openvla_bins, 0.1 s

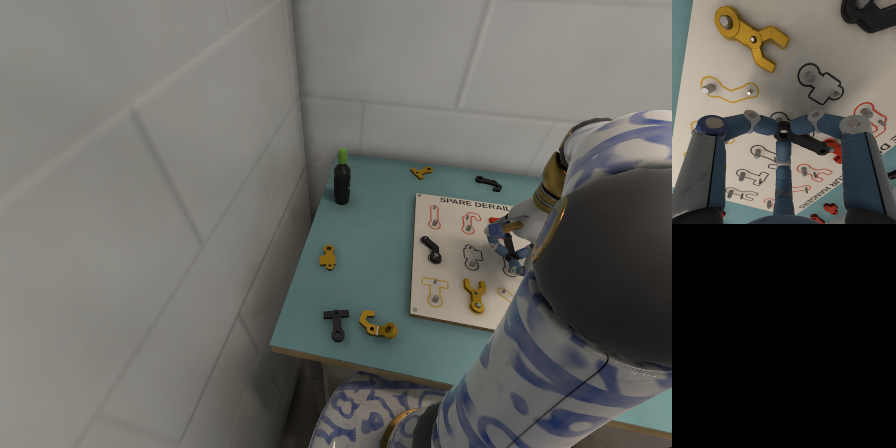R 335 68 584, -1 67 74, 20 -73 66, 17, tips 0 -16 131, 15 8 132, -15 8 132. Base. Camera 1509, 0 -67 -74

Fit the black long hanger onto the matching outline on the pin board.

131 131 130 128 129 128 5 128 128 128 128 128 128 128 128 128 128 128 128
